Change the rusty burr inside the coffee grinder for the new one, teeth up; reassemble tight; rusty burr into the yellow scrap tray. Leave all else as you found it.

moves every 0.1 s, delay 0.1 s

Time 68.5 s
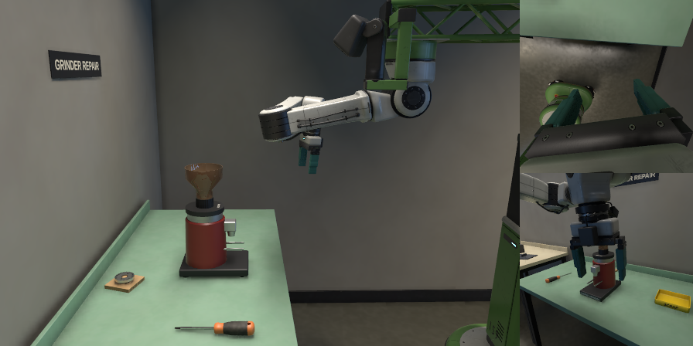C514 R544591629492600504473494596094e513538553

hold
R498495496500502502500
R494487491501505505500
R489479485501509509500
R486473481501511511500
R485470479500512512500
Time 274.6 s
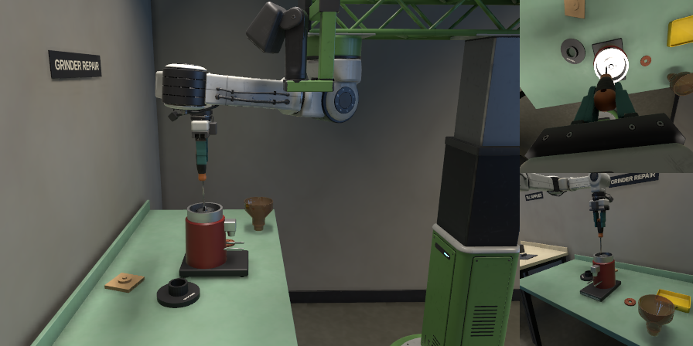C514 R456570561500600500498500600031e459510479

R500500500500493500500
R500498500e501494500
R500494500e501493500
R501491500
R500493500
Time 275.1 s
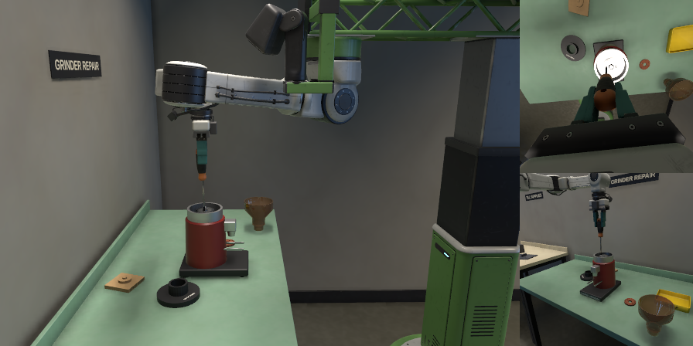C514 R456569561500600500490500599031e460508479

hold
hold
hold
R501499500500477500500
R501499501500455500500e500495502
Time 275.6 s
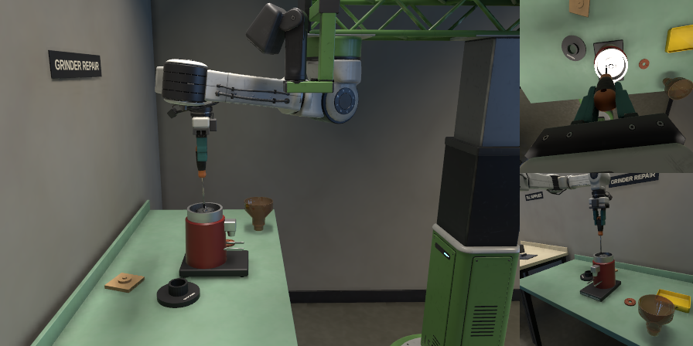C514 R456568561500600500486500599031e460507479

R500499502500447500500e500492503
R500500502500447500500e501489503
R500500503500446500500
R501499504500446500500
R500499505500446500500e499491506
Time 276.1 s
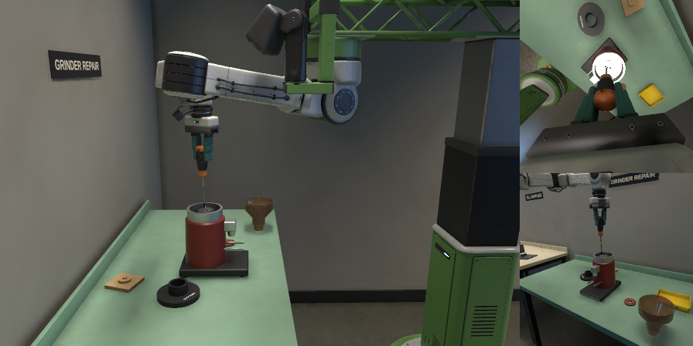C514 R456568563500600500410500543031e460504480

R500499505500446500500e499490507
R500499506500446500500e499491508
R501500506500446500500e500489506
R501499506500446500500e500489507
R500499506500446500500e500490507
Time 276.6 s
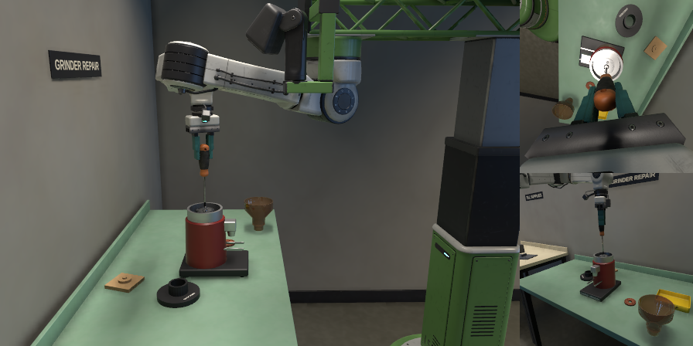C514 R456568565500600500410500456031e460499484

R500500506500446500500e500490507
R501500505500446500500e501488507
R500499505500446500500e501489507
R500499505500446500500e501490506
R500499504500446500500e502487506
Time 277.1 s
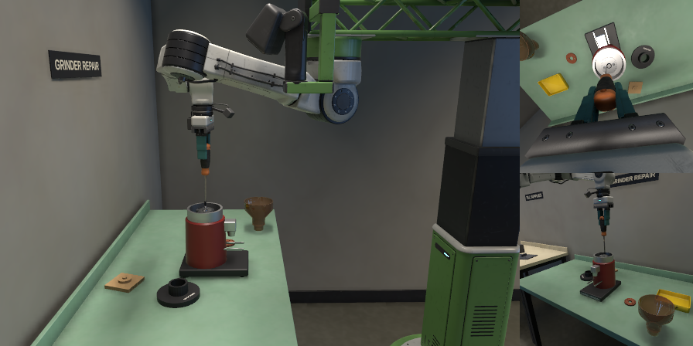C514 R456568569500600500498500400031e460493488

R500499503500446500500e500496503
R500499502500446500500e498505501
R500500502500450500500
R500500501500468501500
R500500500500488501500
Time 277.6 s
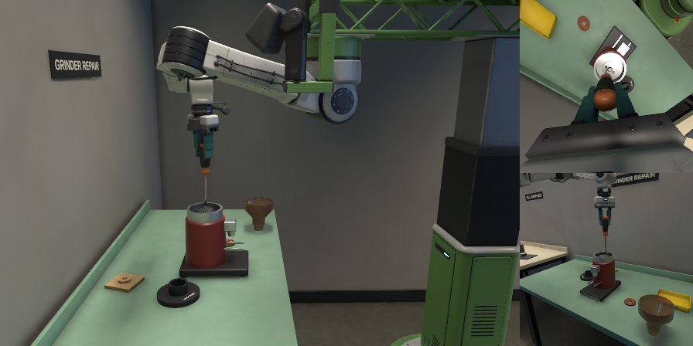C514 R456568570500600500580500440031e460491490

hold
hold
R500502500
R500505500
R500506500
R501505500500503500500
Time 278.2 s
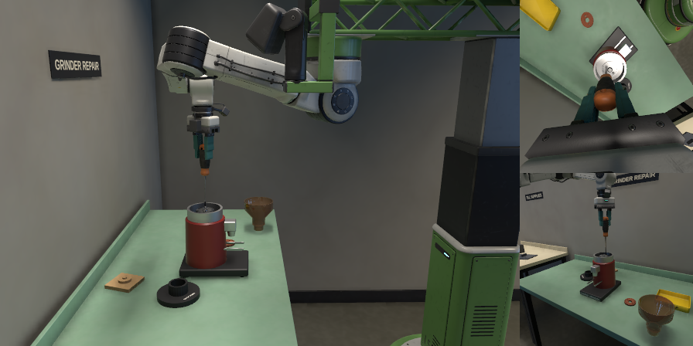C514 R456569570500600500582500443031e459491490

R500504500500522500500e499504499
R500504500500543500500e498509498
R500503500500552500500e497512497
R500503499500554500500
R500503499500555500500e498512495
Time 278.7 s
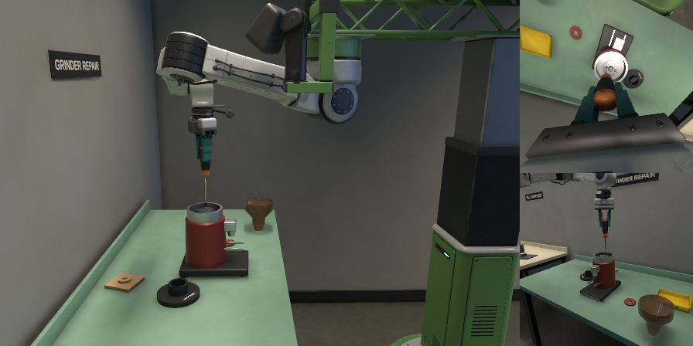C514 R456570570500600500544500410031e459494489

R500503499500555500500
R500503500500555500500e498511498
R500503500500555500500
R500503499500554500500e499509497
R500503499500554500500
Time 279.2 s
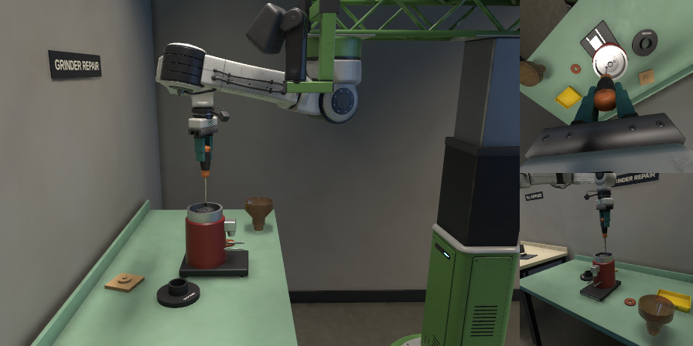C514 R456570570500600500448500415031e458500488

R500503499500555500500e499509497
R500503500500555500500
R499503500500555500500e498511499
R499503500500555500500
R500503500500555500500e499508500
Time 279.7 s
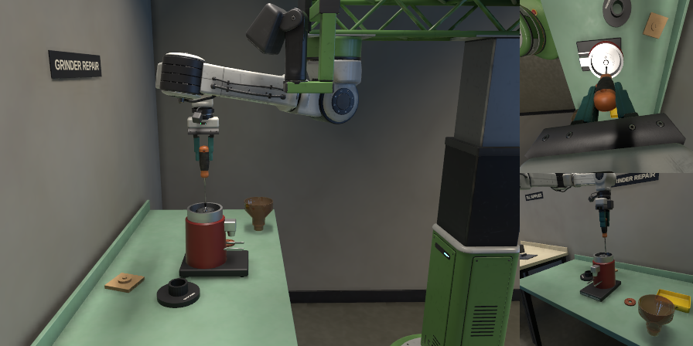C514 R456570570500600500400500498031e457504488

R500503500500555500500
R500503500500555500500e500505498
R499503499500555500500
R500503500500554500500
R500503500500554500500e499507500
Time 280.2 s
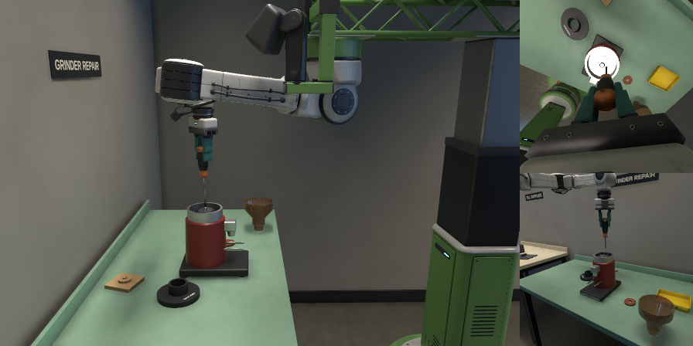C514 R456570570500600500445500583031e457508487

R500503500500555500500
R500503500500555500500e500504498
R500503500500555500500
R500502500500551500500
R500498500500533500500e500500499
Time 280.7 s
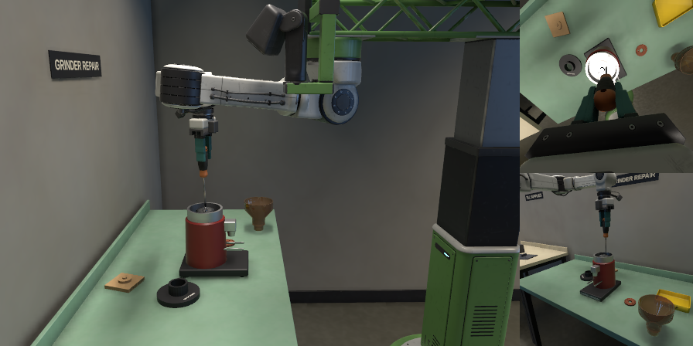C514 R456570570500600500540500592031e456510487

R500493500500509500500
R500493500500480500500
R500496500500458500500
R500499499500448500500e501493498
R500499499500446500500
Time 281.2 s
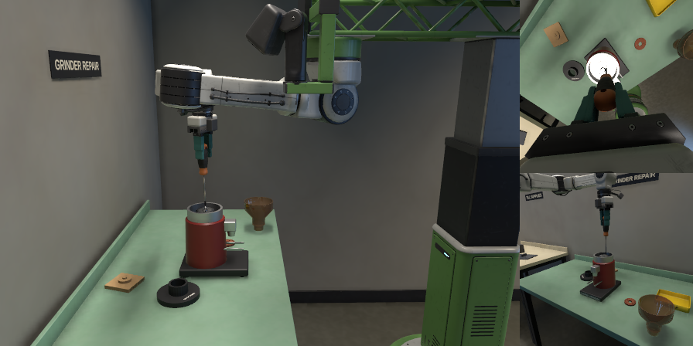C514 R456568570500600500538500593031e456510487

R501499500500446500500e501492499
R501500500500446500500
R501500500500446500500e501493500
R500500500500446500500
R500499500500446500500e501492501
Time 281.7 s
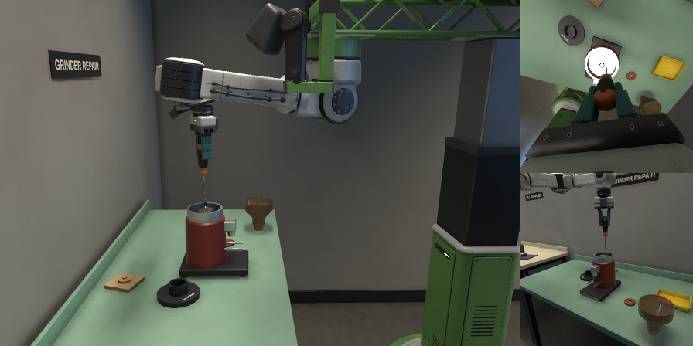C514 R456568570500600500442500582031e457506487

R501499500500446500500
R501499500500446500500e501492502
R500500500500446500500
R500500500500446500500e502489500
R501500500500446500500
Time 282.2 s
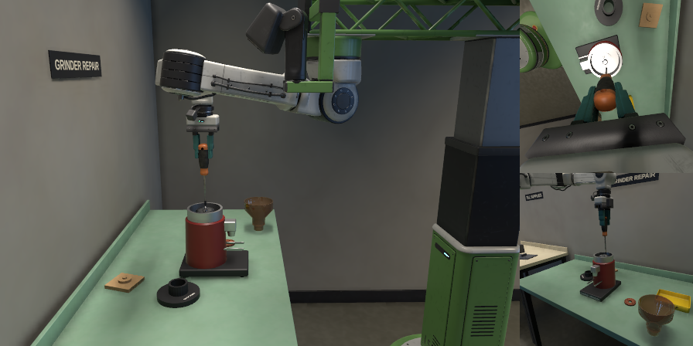C514 R456568570500600500400500495031e457502487

R501499500500446500500e502489502
R500499500500446500500
R500499501500446500500e502489501
R500500501500446500500
R500500500500446500500e502490502
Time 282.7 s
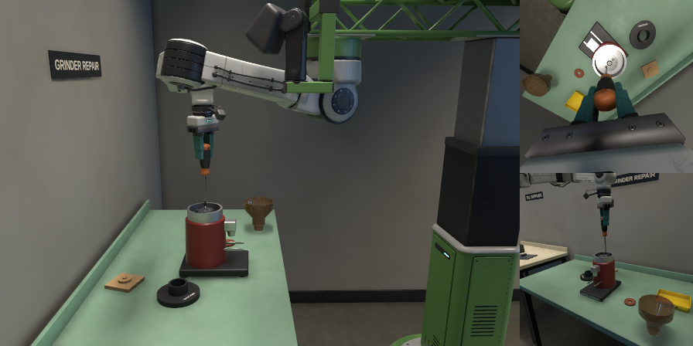C514 R456568570500600500442500419031e458496488

R500499500500446500500e503487502
R501499500500446500500
R500499501500446500500e503488503
R500500500500446500500e500499500
R500500500500449500500
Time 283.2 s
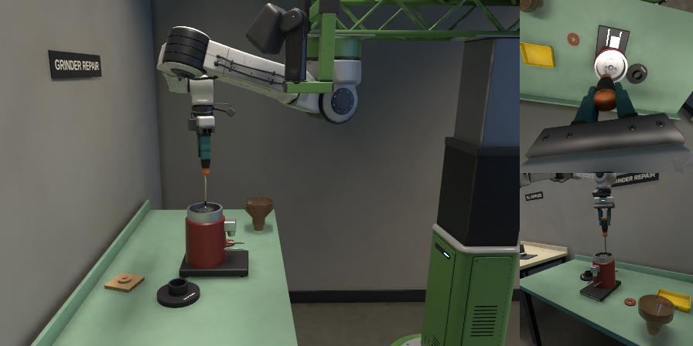C514 R456568570500600500546500411031e460490490

R500504500501468500500
R500508500500492500500
R501507500500520500500
R501503500500542500500
R500503500500553500500e497513497
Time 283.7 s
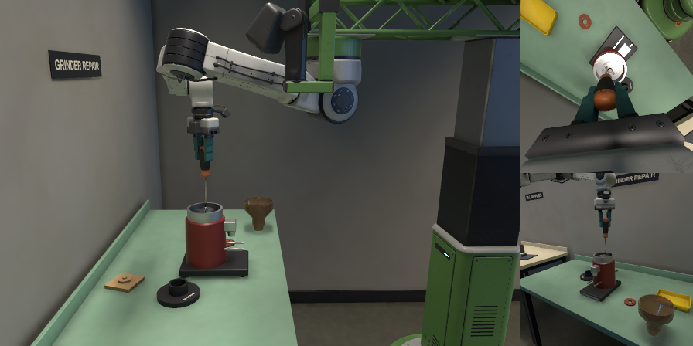C514 R456570570500600500579500439032e459493490

R500503499500555500500
R500503499500555500500e498512497
R500503499500555500500
R500503500500555500500e498511498
R500503500500555500500
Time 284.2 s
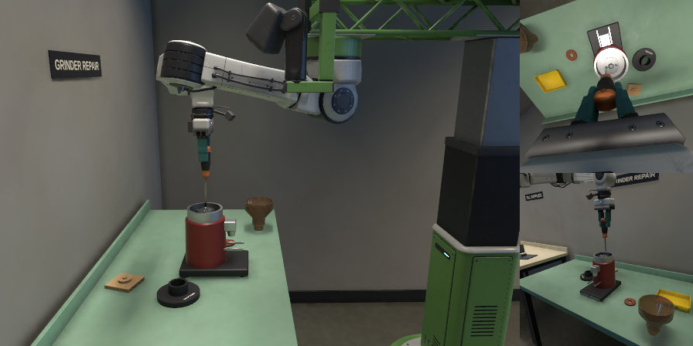C514 R456570570500600500486500401031e458499488

R500503499500555500500e499510498
R499503499500555499500
R499503499500555499500e499509498
R500503500500556500500
R500503500500556500500e499507498
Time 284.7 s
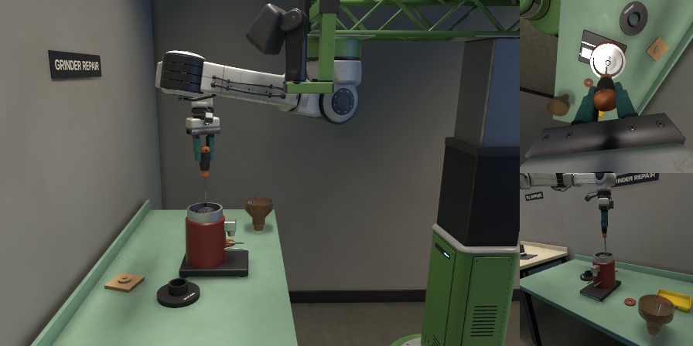C514 R456570570500600500409500458031e457503488

R500503500500555500500
R500503500500555500500
R500503500500555500500e499508499
R499503500500555500500
R500503500500555500500e499508499
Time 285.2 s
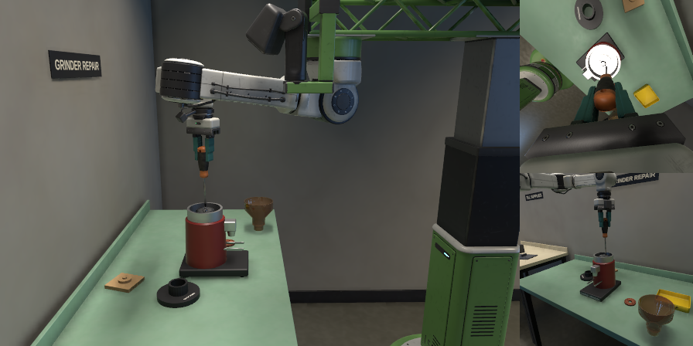C514 R456570570500600500416500555031e457507488

R500503500500555500500e499507499
R500503500500555500500
R500503500500556499500e500505498
R500503500500556499500
R500503500500555500500
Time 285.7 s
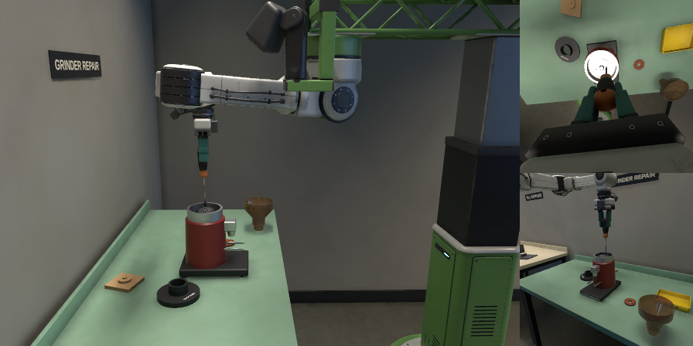C514 R456570570500600500501500600031e456509488

R500503500500551500500e500505498
R500503500500533500500
R500503499500513500500
hold
hold
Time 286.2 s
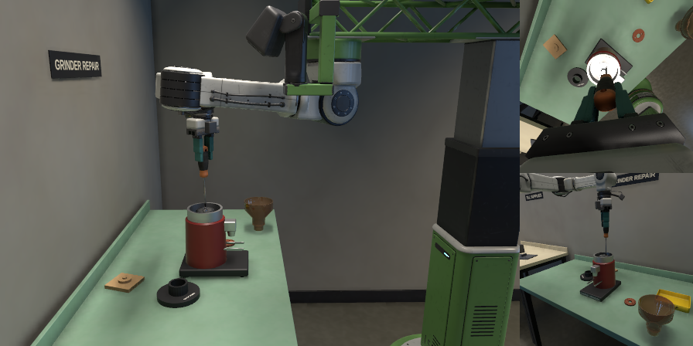C514 R456570570500600500565500576031e456511488

R500498500
R500493500500497500500
R500493500500478500500
R500496499500458500500e501493499
R500499500500448500500e501492499
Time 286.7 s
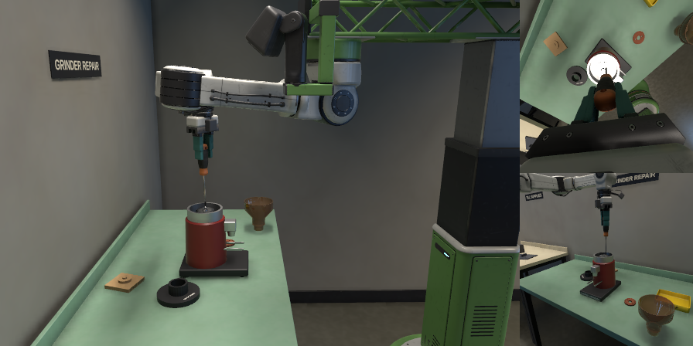C514 R456568570500600500554500584031e456510487

R500499500500446500500
R501500500500446500500e501493500
R501499499500446500500
R500499499500446500500e502490500
R500500500500446500500
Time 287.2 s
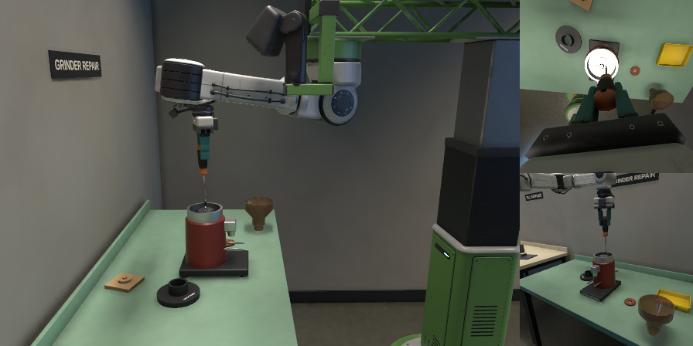C514 R456568570500600500460500592031e457507487

R501500500500446500500
R501499500500446500500e501492502
R500499500500446500500
R500499500500446500500e502489502
R501500500500446500500
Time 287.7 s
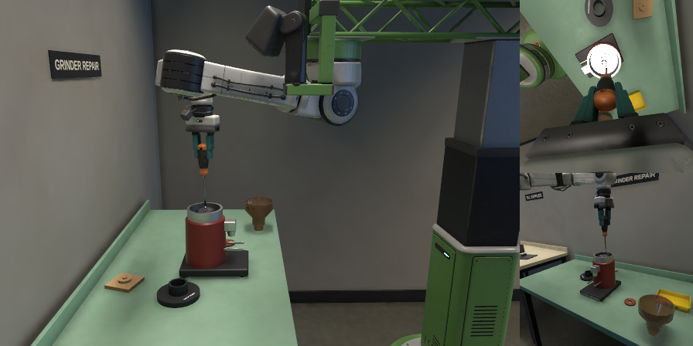C514 R456568570500600500403500525031e458502487

R501499501500446500500e502488502
R501500500500446500500
R500500500500446500500e502489502
R500500500500446500500
R500499501500446500500e503487503
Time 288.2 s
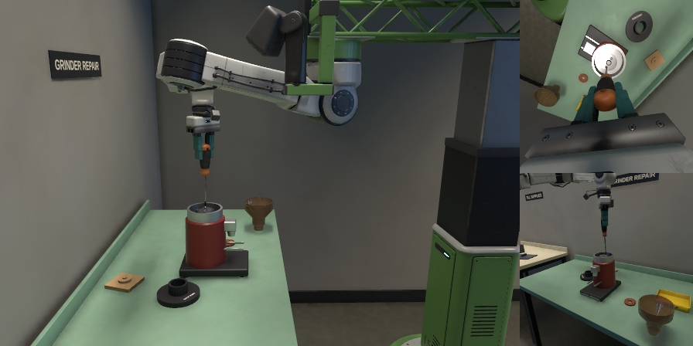C514 R456568570500600500434500425031e459497488

R500499501500446500500
R500499500500446500500e503487503
R500500500500446500500e500499499
R501500500501446500500
R500500500500445500500
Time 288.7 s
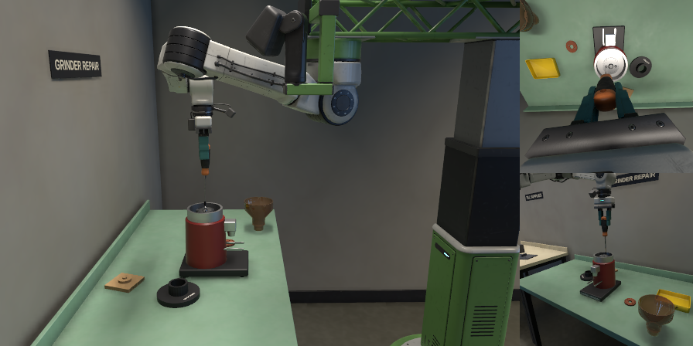C514 R456568570500600500527500404031e460492490

R500499500500449500500
R500504501500468500500
R500508500500492500500
R500506500500520500500e498506500
R501503500500542500500e498508498
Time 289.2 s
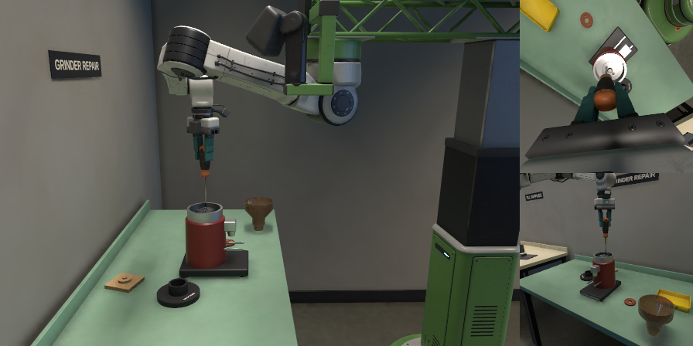C514 R456570570500600500581500442032e460491490

R501503499500553500500
R500503499500555500500e497514496
R500503499500555500500
R500503500500555500500e497512498
R500503500500556500500
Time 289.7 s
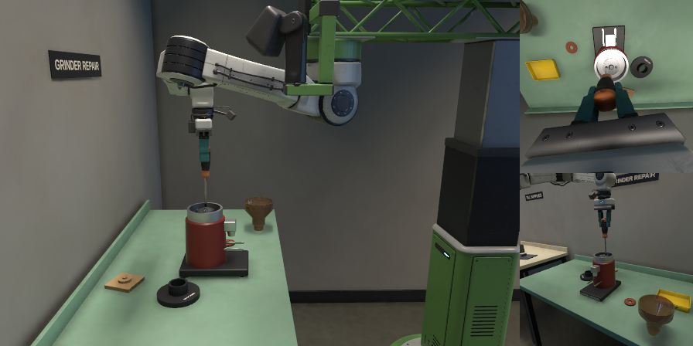C514 R456570570500600500506500400031e459497489

R500503499500556500500e498512498
R500503499500555500500
R499503499500555500500e499510497
R499503500500555500500
R499503500500555500500e498511500
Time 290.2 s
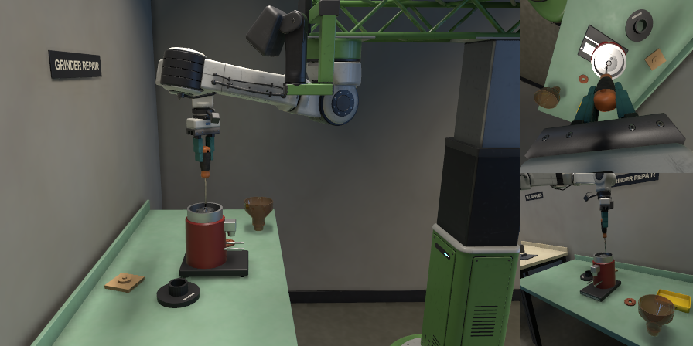C514 R456570570500600500419500442031e458502488

R500503500500555500500
R500503499500555500500e499508498
R500503499500555500500
R499503500500555500500e499508499
R499503500500556500500
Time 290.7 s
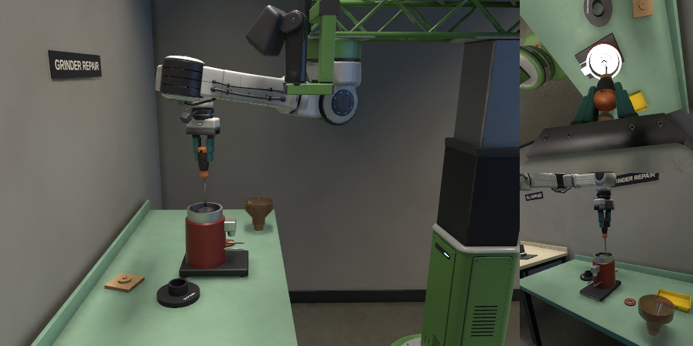C514 R456570570500600500407500537031e457506487

R500503500500556500500e499509500
R500503500500555500500
R500503500500555500500e500505498
R500503500500555500500
R500503500500555500500e499508500
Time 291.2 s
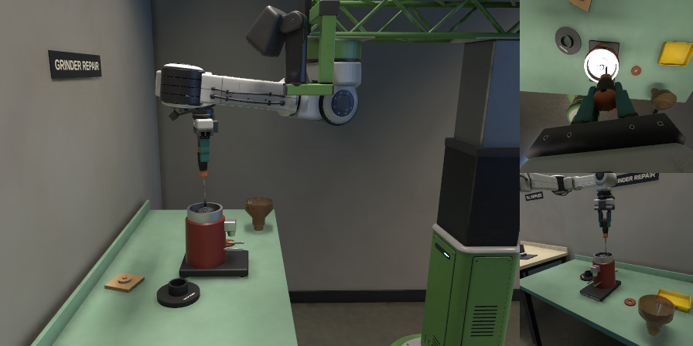C514 R456570570500600500481500598031e457509487

R500503500500555500500e499506500
R500502500500552500500
R500497500500533500500
R500493500500509500500
R500493500500481500500e501492498
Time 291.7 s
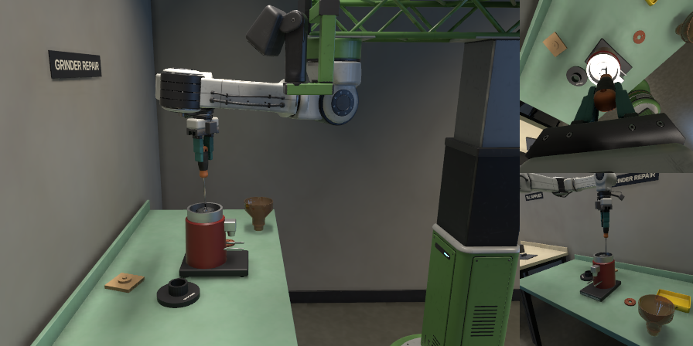C514 R456570570500600500563500578031e456512488

R500496499500458500500e501493500
R500499499500448500500e501494499
R500500500500446500500
R501500500500446500500e501492500
R501499500500446500500
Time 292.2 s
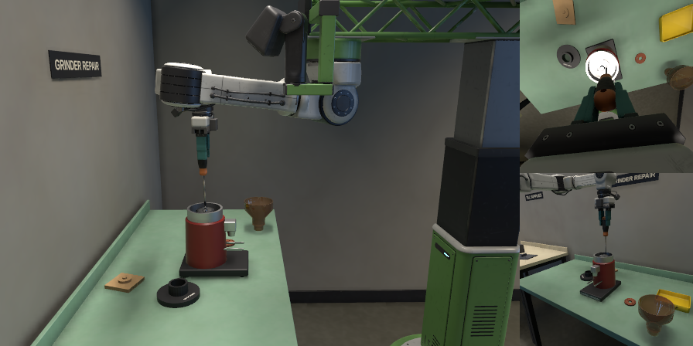C514 R456568570500600500498500600031e457509487

R500499500500446500500e501493501
R500500500500446500500
R501499500500446500500e502490499
R501499499500446500500
R500500499500446500500e502489501
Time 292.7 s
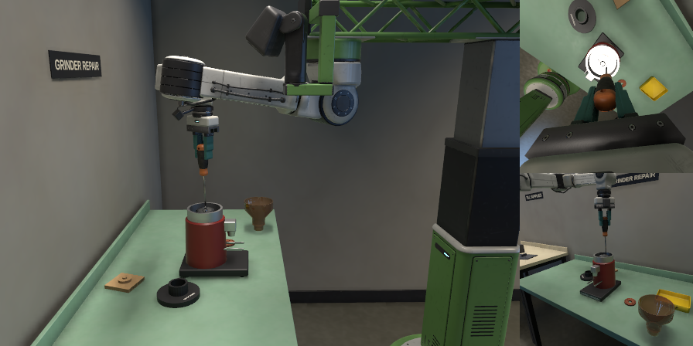C514 R456568570500600500415500553031e457505487

R500500500500446500500
R501499501500446500500
R501499501500446500500e501492503
R501500500500446500500
R501500500500446500500e502489503
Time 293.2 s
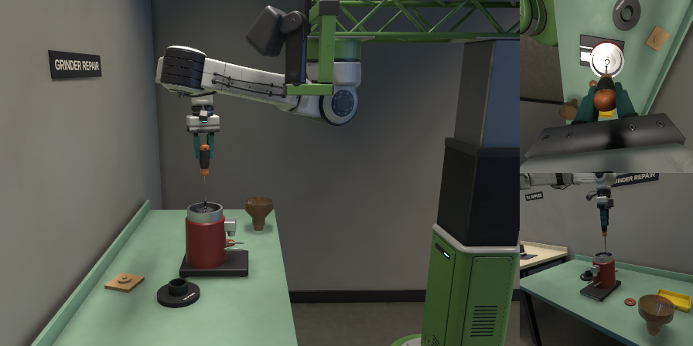C514 R456568570500600500410500457031e458500488

R500500500500446500500
R500499500500446500500e503487503
R500499500500446500500
R500499501500446500500e503486503
R500500501500446500500
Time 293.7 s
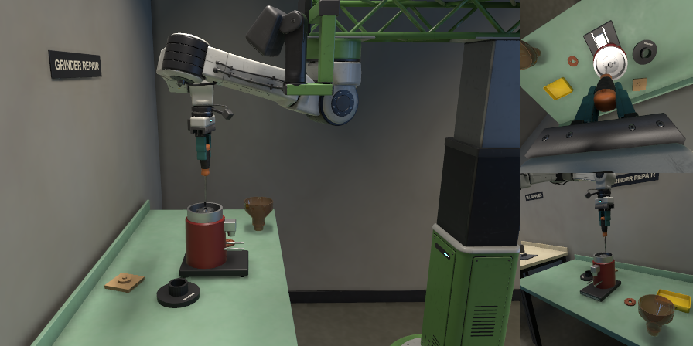C514 R456568570500600500488500401031e459494489

R500499500500446500500e500502499
R500499500500446500500
R500500500500449500500
R500499500500468500500
R500500500500488500500
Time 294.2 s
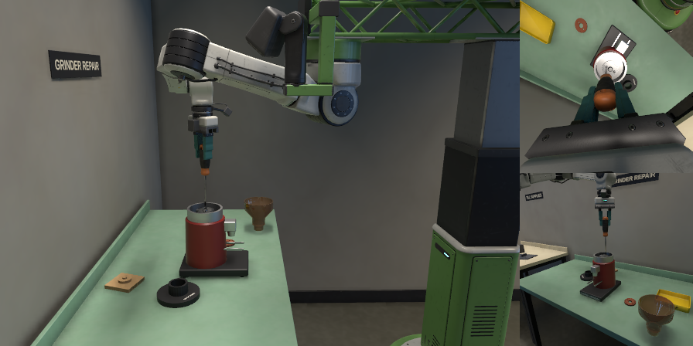C514 R456568570500600500570500429031e460492490

hold
hold
R501504500
R501508500500504500500
R500506500500522500500e498506499
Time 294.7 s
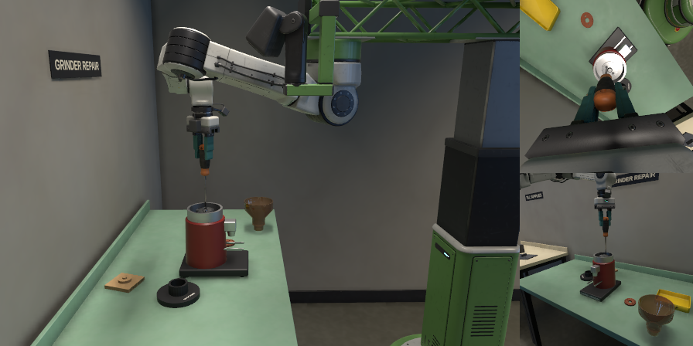C514 R456569570500600500583500444031e460492490

R500502500500542500500e498507498
R500502499500552500500
R500502499500555500500e497513496
R500502499500555500500
R500502500500555500500e498511498
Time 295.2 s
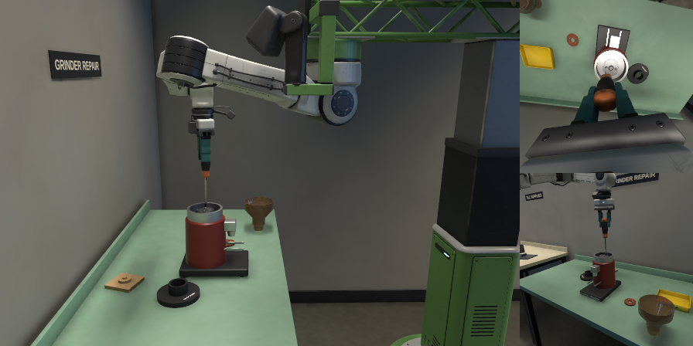C514 R456570570500600500535500406031e459496489

R500502500500555500500
R500502499500555500500e498512499
R500502499500555500500e499509496
R500502499500554499500
R500502500500554499500e498511500
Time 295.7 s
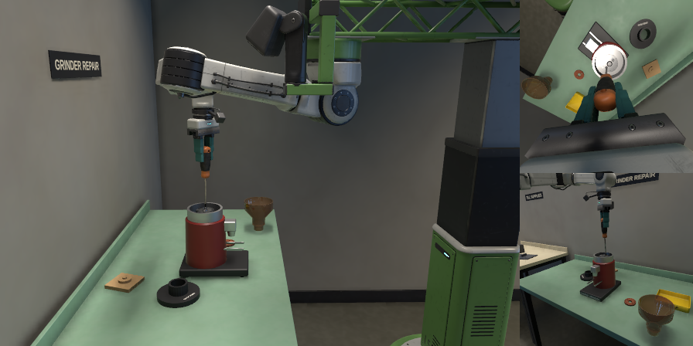C514 R456570570500600500432500427031e458501488

R500502500500555500500
R500502500500555500500e499507498
R499503500500555499500
R499502500500555499500e499508499
R500502500500555500500
